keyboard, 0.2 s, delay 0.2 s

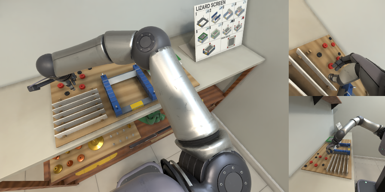R -318 427 347, 2 100 -4, -45 4 89, 18, tips 13 24 104, 20 55 105, 5 54 105, -8 34 55. Base. Head -27 56. Camera 1415, 0 83 57, 100 0 0

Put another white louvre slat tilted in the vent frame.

> a2 f9 s1 x1
